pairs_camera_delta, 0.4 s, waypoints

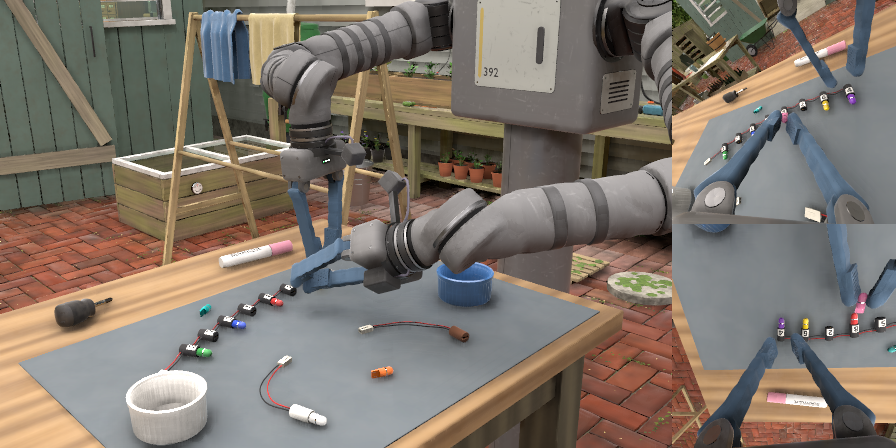R -18 39 1068, 10 95 28, -65 28 -71, 22. L -41 73 952, -75 26 60, 65 39 65, 8. Camera 413, -2 -95 -31

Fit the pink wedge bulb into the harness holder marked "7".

R: position x=+2 y=+8 z=+2 rotation rx=+1.5 ry=+5.0 rz=+5.8 | L: position x=-11 y=+7 z=-12 rotation rx=+12.6 ry=-0.4 rz=-8.7 grip=-8
